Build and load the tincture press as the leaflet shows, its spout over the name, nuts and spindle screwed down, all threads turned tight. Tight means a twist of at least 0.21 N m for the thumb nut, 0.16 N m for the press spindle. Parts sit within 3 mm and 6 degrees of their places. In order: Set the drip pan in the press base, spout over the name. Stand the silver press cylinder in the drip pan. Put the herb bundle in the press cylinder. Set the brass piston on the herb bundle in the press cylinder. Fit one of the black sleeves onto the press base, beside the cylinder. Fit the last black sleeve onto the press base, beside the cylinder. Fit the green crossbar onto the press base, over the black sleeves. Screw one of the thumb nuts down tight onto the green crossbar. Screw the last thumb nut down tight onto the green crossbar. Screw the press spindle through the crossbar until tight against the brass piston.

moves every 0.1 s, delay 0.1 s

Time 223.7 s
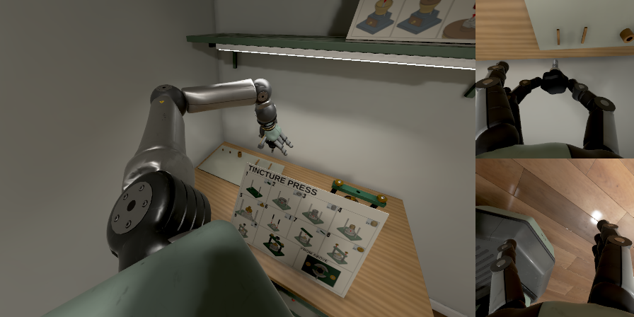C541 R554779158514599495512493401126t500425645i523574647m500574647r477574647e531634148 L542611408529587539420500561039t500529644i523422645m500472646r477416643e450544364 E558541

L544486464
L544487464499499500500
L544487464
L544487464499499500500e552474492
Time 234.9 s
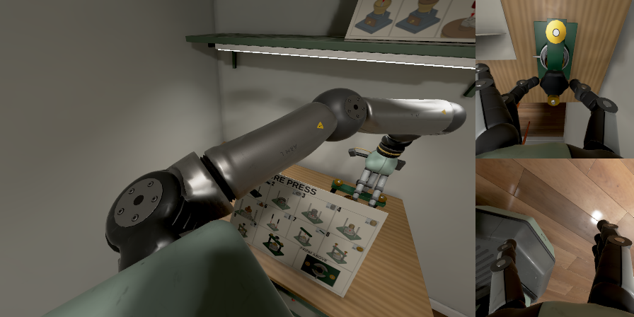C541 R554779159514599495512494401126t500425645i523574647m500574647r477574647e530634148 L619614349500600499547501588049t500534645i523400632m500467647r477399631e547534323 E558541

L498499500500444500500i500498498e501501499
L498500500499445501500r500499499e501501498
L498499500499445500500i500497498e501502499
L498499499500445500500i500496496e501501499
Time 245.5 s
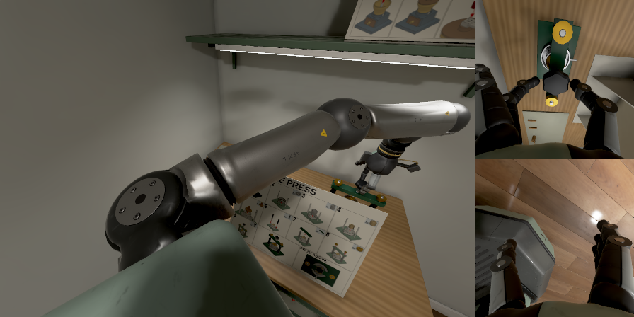C541 R554780159514599495512494401126t500425645i523574647m500574647r477574647e530634149 L619615350500600500452500412050t500535645i523400631m500467647r477397629e549537320 E558541

L497500499500502499500t500495500m500505500
L497500500500501500500t500495500m500502500
Lt500497499m500506498
Lt500493498i500500499m500514496r500503502
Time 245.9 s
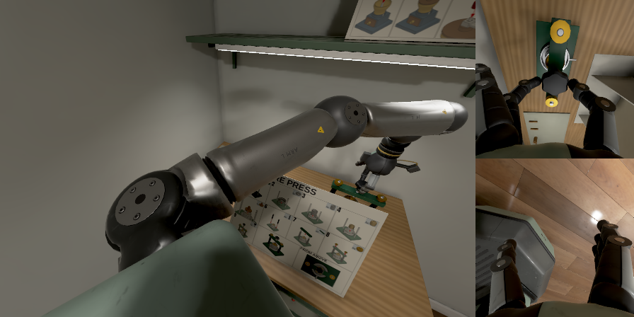C541 R554780158514599495512494401126t500425645i523574647m500574647r477574647e530634149 L618615349500600500450500413043t500531645i523400632m500470647r477397629e549537322 E558541

L498499500500504500500t500488497i500503503m500521494r500506505
L498499500500513500500i500506504m500521494r500506505
L498499500500527499500t500487497i500506504r500506505
L498499499500542499500i500506504r500506505
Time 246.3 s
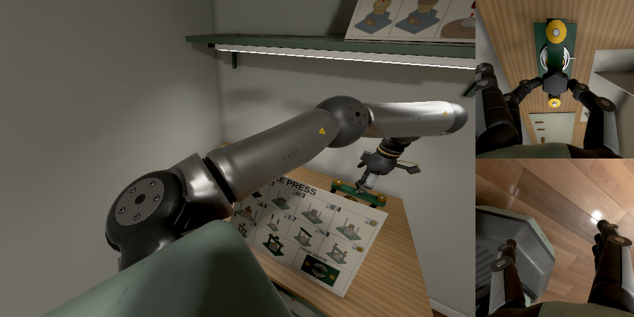C541 R553780159514599495512494401126t500425645i523574647m500574647r477574647e530634149 L618615349500600500438499421041t500531645i523406636m500472646r477403634e549537321 E558541

L497499499500552499500i500507504r500507505e494484503
L497499499501555500500i500507504r500507505e496488501
L497499499501555500500i500507504r500504503e499498500
L498499500500555499500i500507504m500521494r500503502e501502499
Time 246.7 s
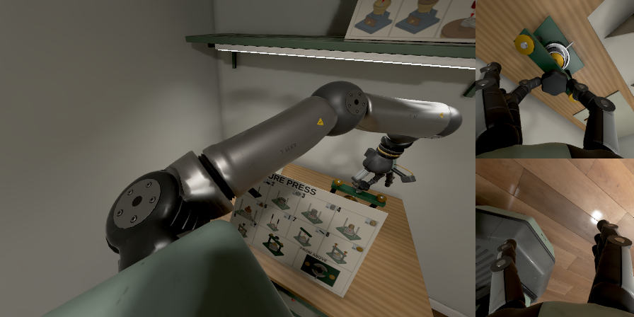C541 R553780158514599495512494401126t500425645i523574647m500574647r477574647e530634149 L618616349500600500401500487041t500530645i523414641m500471647r477411640e546531323 E558541

L498499500500556499500i500507504m500522494r500501500e501503500
L498499499500556500500e502503498
L498499499500555500500i500503501r500501501e502501497
L497499499501555500500r500505502e501501499
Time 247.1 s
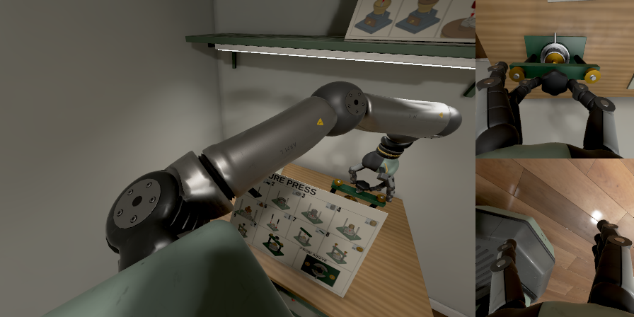C541 R553779158514599495512494401126t500425645i523574647m500574647r477574647e530634148 L618616349500600499424500566041t500530645i523421645m500471647r477413641e546531323 E558541

L497499499500556499500i500501500r500504502e501502500
L497499500500556499500r500499499e501503500
L497499500501555500500e501502498
L497499500501555500500e501501498
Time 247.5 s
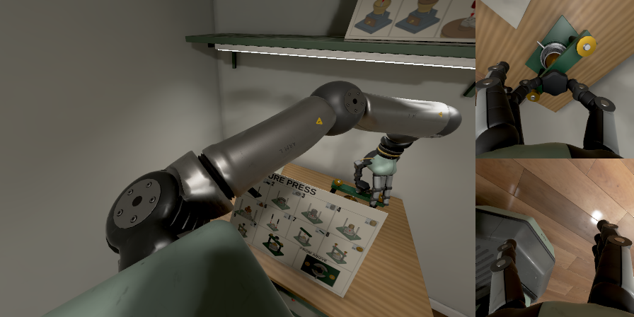C541 R553779159514599495512494401126t500425645i523574647m500574647r477574647e530634148 L618616349500600499499501600040t500530645i523422645m500472647r477418644e546531324 E558541

L497499500500555500500e501501499
L497499500500555500500e501501499
L497499500500555499500e502503499
L498499500500556499500e501504500
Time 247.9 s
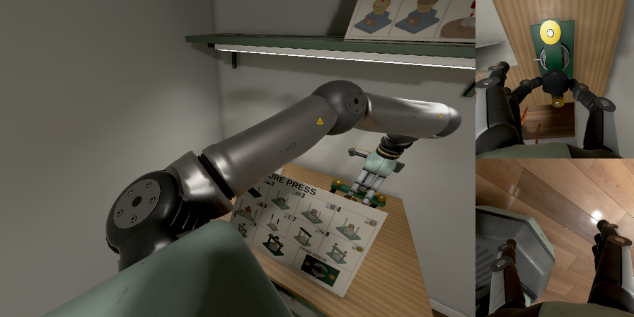C541 R553780158514599495512494401126t500425645i523574647m500574647r477574647e530634148 L618616349500600500574500567040t500531645i523422645m500473647r477416643e546530323 E558541

L498499501501556499500e501502499
L498499501501556500500e501501498
L498499501501555500500e502502498
L498499500500555499500m500519494e501502500
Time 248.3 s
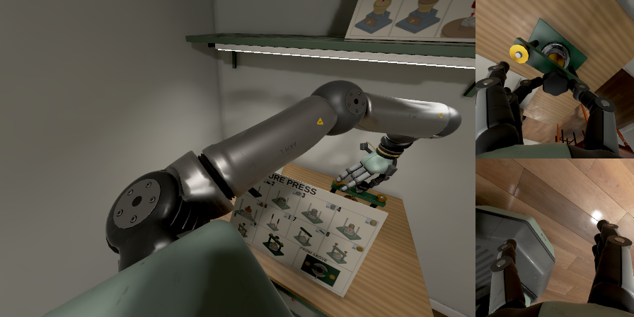C541 R553779159514599495512494401126t500425645i523574647m500574647r477574647e530634148 L618616349500600500600500499040t500531645i523422645m500473647r477416643e546531323 E558541

L498499500500556499500e500500500
L498499500500556499500e501500498
L498499500500555500500e501501498
L498499500500555500500
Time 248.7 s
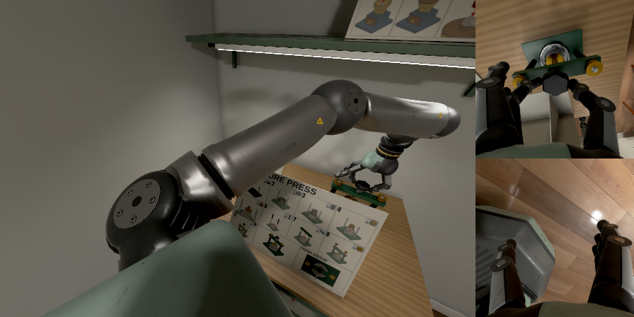C541 R553779159514599495512494401126t500425645i523574647m500574647r477574647e530634148 L618616349500600499558500419040t500531645i523422645m500473647r477416643e546530323 E558541

L498499499500543499500
L498499499500521499500
hold
hold
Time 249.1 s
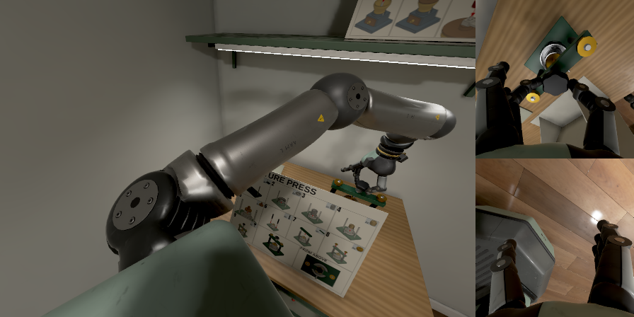C541 R554779158514599495512494401126t500425645i523574647m500574647r477574647e530634148 L618616349500600500512500401040t500531645i523422645m500473647r477416643e545527323 E558541

L498499499500501500500t500490498m500515496r500496498
L498499500500500500500t500497499m500505499r500499499
L498499500500492500500t500501500m500499500r500501500
L498499500500481500500e503510501
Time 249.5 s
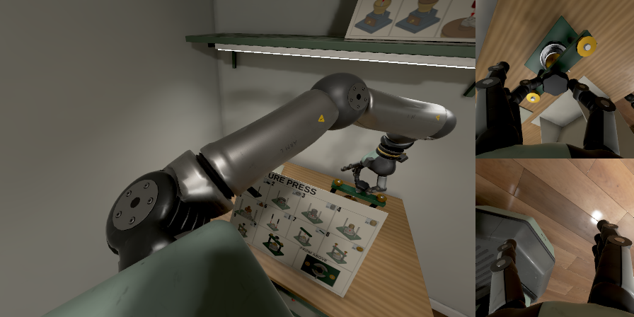C541 R553779159514599495512494401126t500425645i523574647m500574647r477574647e530634148 L618616349500600500513500401042t500532645i523422645m500472647r477415642e545527323 E558541

L498499500500465500500t500501500
L498499500499451500500t500501500m500500499r500498500
L498500500500446500500t500503500i500495498m500497500r500496498
L498500500500444500500m500496500
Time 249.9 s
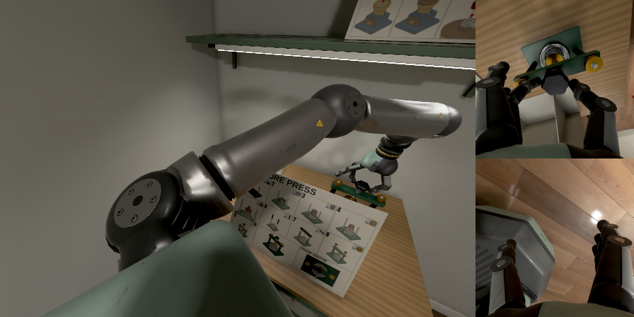C541 R554780158514599495512494401126t500425645i523574647m500574647r477574647e530634149 L618616349500600500566499425045t500533645i523422645m500470646r477415642e546532323 E558541

L498499499500444500500e503506497
L498499499500444500500i500491494r500493495e501501498
L498498499500445500500t500499500i500487492r500490493e501500498
L497499499499444500500t500499500i500487491r500490493e501501499
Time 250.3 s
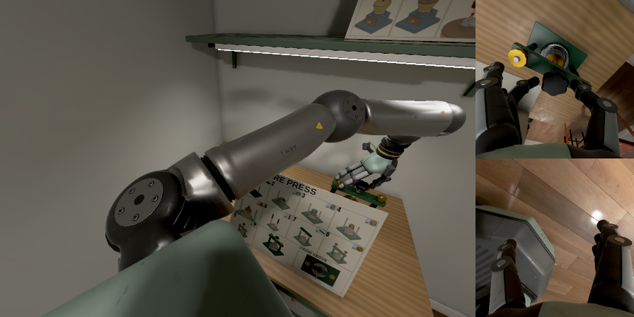C541 R554779159514599495512494401126t500425645i523574647m500574647r477574647e530634148 L618616349500600500600500500050t500535645i523414641m500467647r477410639e547535323 E558541

L498500500499444500500i500489492r500491493e501501499
L498500500500444500500i500491493e501502499
L498499500500444500500r500496496e502502497
L498499500499444500500r500497497e502502497
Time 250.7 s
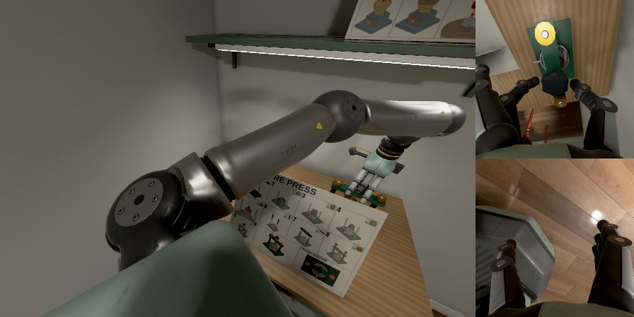C541 R554779159514599495512494401126t500425645i523574647m500574647r477574647e530634149 L618616349500600500566500575050t500535645i523400631m500467647r477400631e547535323 E558541

L498499499499444500500e502501497
L498499499500444500500i500499499r500496496e501501499
L498500500500444500500e501502499
L498500500500444500500e501502499
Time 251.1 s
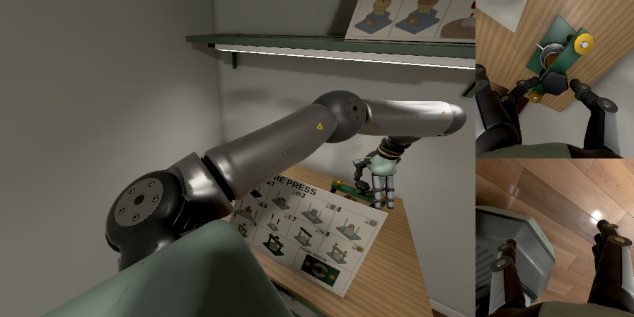C541 R554780159514599495512494401126t500425645i523574647m500574647r477574647e530634149 L618616349500600500486500599050t500535645i523398629m500467647r477401632e547535323 E558541

L498499500499444500500e501501499
L498499500499444500500e501501499
L498499500500444500500e501502499
L498499499500444500500e501502499
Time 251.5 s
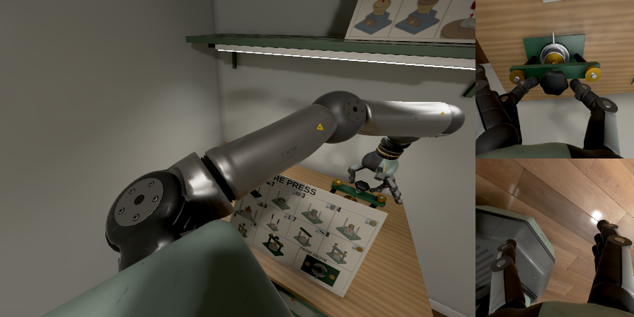C541 R554780158514599495512494401126t500425645i523574647m500574647r477574647e530634149 L618616349500600500416500554050t500535645i523398629m500467647r477400632e547535323 E558541

L498499500500444500500e500501500
L498500500500444500500e501502499
L498499500499445500500e501502499
L498499500499444500500e501502499
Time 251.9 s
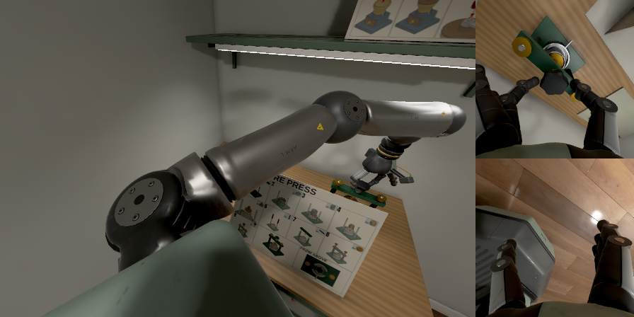C541 R554780159514599495512494401126t500425645i523574647m500574647r477574647e530634149 L618616349500600500404500473050t500535645i523398629m500467647r477400632e548535323 E558541

L498499500500444500500e502504498
L498499499500447500500
L498499499500467500500
L498500500500489500500
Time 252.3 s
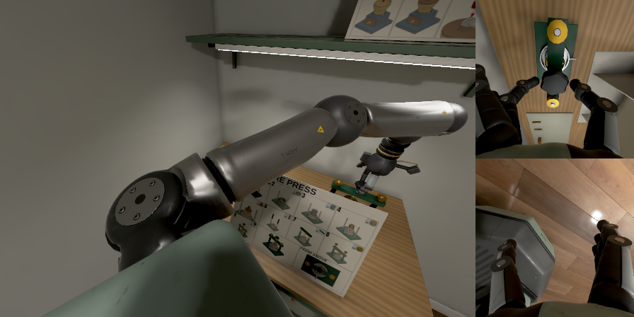C541 R554779159514599495512494401126t500425645i523574647m500574647r477574647e530634148 L618616349500600500446500416050t500535645i523398629m500467647r477401632e548537322 E558541

hold
hold
L498499500500501500500t500498500m500502500r500497497
L498499500500502499500t500495500m500505500
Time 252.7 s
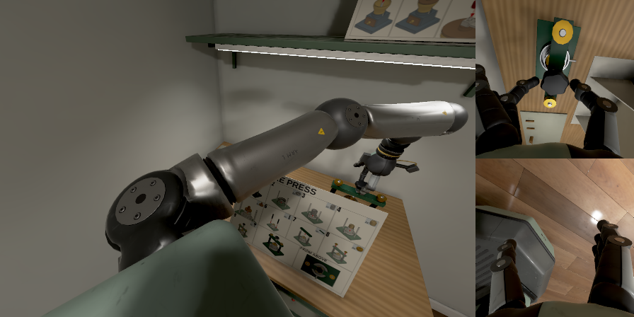C541 R554779159514599495512494401126t500425645i523574647m500574647r477574647e530634148 L618616349500600500454500411050t500535645i523398629m500467647r477401632e549538321 E558541

L498499500500502499500t500495500
Lt500495500m500505500
Lt500499500m500505500
L498499500500502500500t500497499m500505499
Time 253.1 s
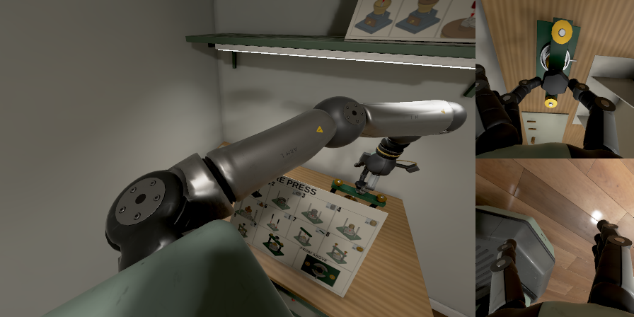C541 R554779159514599495512494401126t500425645i523574647m500574647r477574647e530634148 L618616349500600500453500412042t500531645i523398629m500471647r477401633e548537322 E558541

L498499500500509500500t500491498i500504504m500512497r500499499
L498499499500518500500t500486496i500506505m500518494r500502502
L498499499500534500500t500486496i500506505m500519494r500505504
L498499499501548500500t500485496i500506505m500520494r500506504
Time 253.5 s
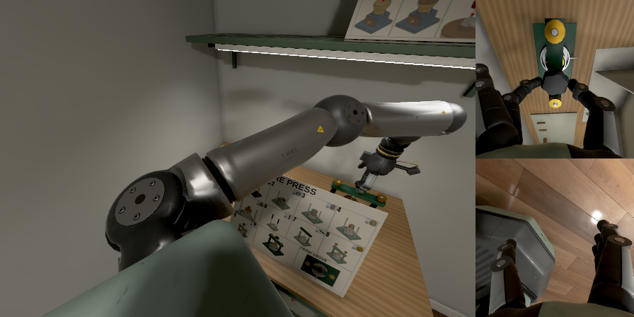C541 R554779158514599495512494401126t500425645i523574647m500574647r477574647e530634148 L618616349500600500436500424040t500530645i523402633m500472646r477403634e548536322 E558541

L498499499501555499500i500506505r500506504
L498499499500556500500i500507505r500505504
L498499500500556500500t500486497r500507504e500496498
L498499499500555500500e501502499
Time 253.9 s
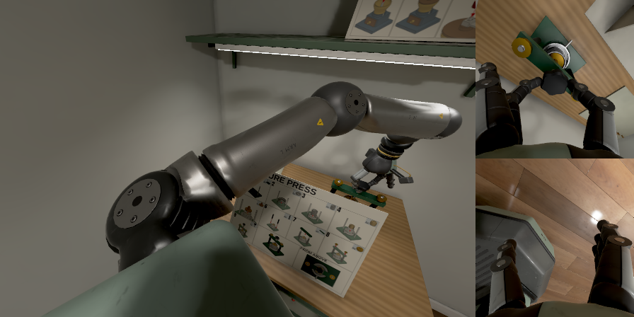C541 R554779158514599495512494401126t500425645i523574647m500574647r477574647e530634148 L618616349500600500401500486039t500529645i523408638m500472646r477410639e546531323 E558541

L498499499500555500500i500505503e501502499
L498499499500556500500i500505503r500504502e501502499
L497499499501556500500i500505503r500505502e501501499
L497499499501556500500e501503500
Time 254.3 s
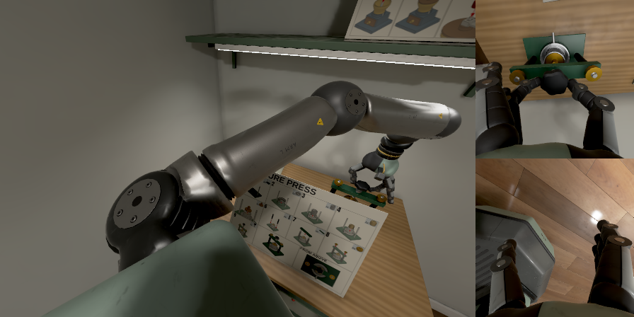C541 R553779158514599495512494401126t500425645i523574647m500574647r477574647e530634148 L618616349500600500431500572039t500529645i523414642m500472646r477417643e546531323 E558541

L497499500500555500500i500503501r500504502e501502499
L497499500500555500500e501502499
L497499500501556500500i500502501r500502501e501503499
L497499500500555500500i500504502e501502499
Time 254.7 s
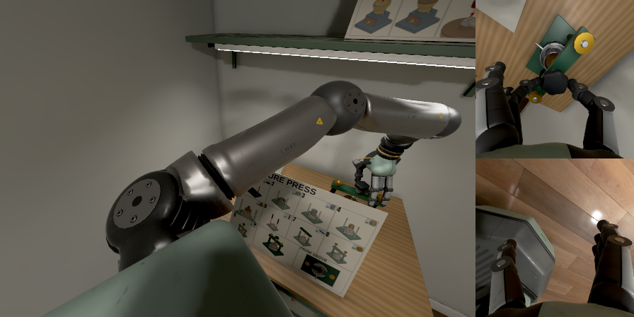C541 R553779159514599495512494401126t500425645i523574647m500574647r477574647e530634148 L618616349500600500497500600039t500530645i523418643m500472646r477421645e546531324 E558541

L497499500500555500500e501501499
L497499500501556500500e501502499
L497499501501556500500e501503499
L497499501500556500500e502502498
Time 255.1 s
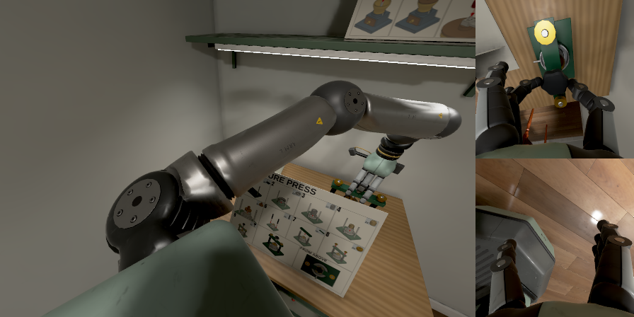C541 R553779159514599495512494401126t500425645i523574647m500574647r477574647e530634148 L618616349500600500580500560040t500530645i523421645m500472646r477423645e546531324 E558541

L497499501500555500500e502503499
L497499501501555499500e501502500
L497499501501555499500e500502501
L497499501501556500500e501502499
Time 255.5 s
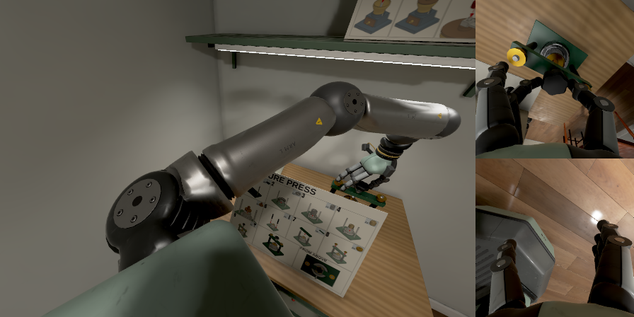C541 R553780159514599495512494401126t500425645i523574647m500574647r477574647e530634149 L618616349500600500600500491039t500530645i523421645m500472646r477423645e546531324 E558541

L498499501500556500500e502500497
L498499501500555500500e501500498
L498499501501555499500
L498499500501552499500
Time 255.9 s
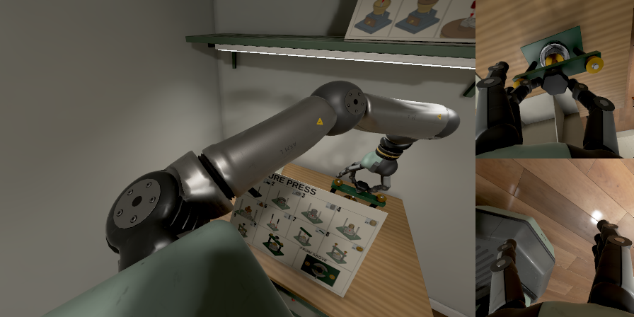C541 R553779159514599495512494401126t500425645i523574647m500574647r477574647e530634149 L618616349500600500550500413039t500530645i523421645m500472646r477423645e546531324 E558541

L498499500500532500500
hold
L498499500500501500500
hold
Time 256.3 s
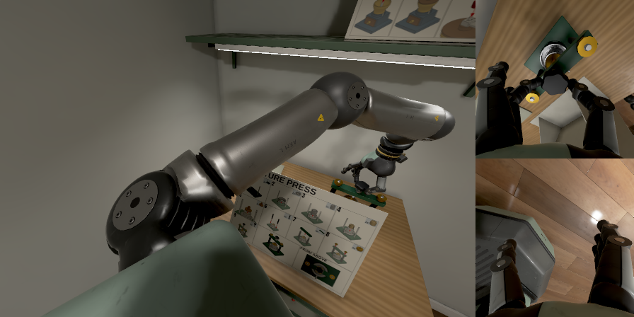C541 R553779159514599495512494401126t500425645i523574647m500574647r477574647e530634148 L618616349500600500513500401040t500530645i523421645m500472646r477423645e545527323 E558541

Lt500489497i500501500m500515496
L498499500500501500500t500496499m500505499
Lt500501500i500499500m500499500
L499499500500493500500i500499500
L499499500500481500500t500501500
